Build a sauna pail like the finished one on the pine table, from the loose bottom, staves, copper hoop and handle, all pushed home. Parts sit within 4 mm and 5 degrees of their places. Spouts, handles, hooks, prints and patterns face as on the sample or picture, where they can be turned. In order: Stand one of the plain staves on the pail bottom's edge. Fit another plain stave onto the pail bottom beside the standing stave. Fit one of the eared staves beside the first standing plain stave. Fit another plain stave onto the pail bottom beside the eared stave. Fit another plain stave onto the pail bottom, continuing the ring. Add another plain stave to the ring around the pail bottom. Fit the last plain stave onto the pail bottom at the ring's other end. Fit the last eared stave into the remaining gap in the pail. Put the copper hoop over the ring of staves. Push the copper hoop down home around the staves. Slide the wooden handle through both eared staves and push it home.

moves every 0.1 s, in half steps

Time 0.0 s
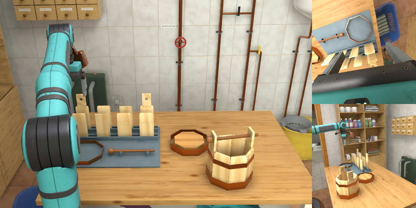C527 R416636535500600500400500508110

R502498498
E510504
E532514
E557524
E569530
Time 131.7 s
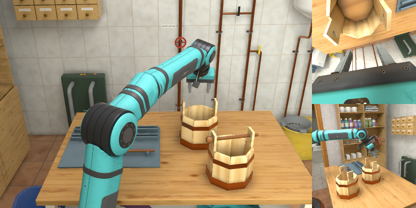C527 R545650570507588547401500515065

R474494490538574486500
R476494488535572482500
R478494487531566481500
R479494486527562479500
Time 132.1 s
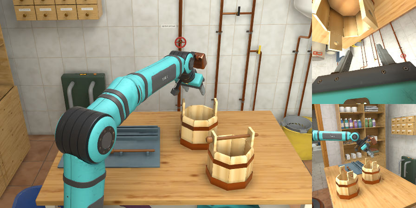C527 R542650568537575555417500556065

R480492484525560476500
R479492484521558475500
R480490483522558473500
R479490482519562472500
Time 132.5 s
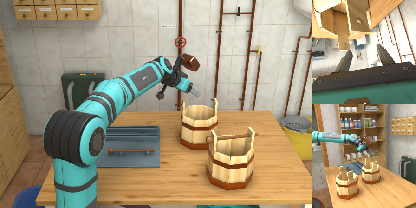C527 R538649565564561546441501581065

R478490476517568466500
R476490474514570464500
R475490473511568463500
R477490475507558468500
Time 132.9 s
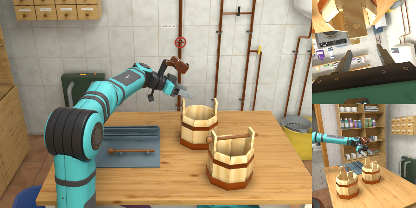C527 R535648561588543520477500597065

R480496481503546476500
R488504486502530484500
R495514490
R498514494
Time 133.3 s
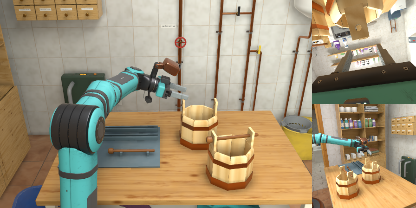C527 R532649559595532502498499600065

R500508496498502500500
hold
hold
R498498498
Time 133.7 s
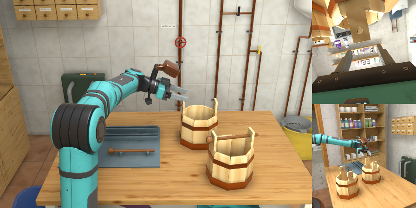C527 R532650559595532501499500600065

hold
R500504500
R502514502500502500500
R502532502
R502546500
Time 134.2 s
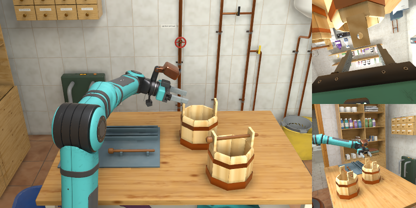C527 R532654559595532500500500600065

R500548498
R500540498
R498524498
R498510498500500500468
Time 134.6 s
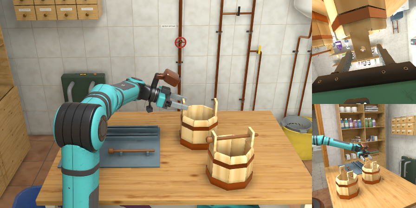C527 R532660559595531500500500600065

hold
hold
hold
hold
R504492500500502502500
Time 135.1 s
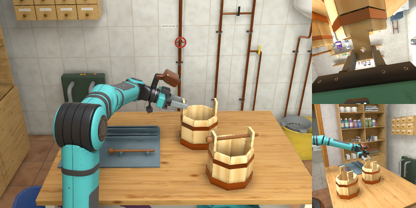C527 R532660559595531500500500600039

R508482500500506506500
R522470502502514514490
R536456504502524524500
R550454500505534532500
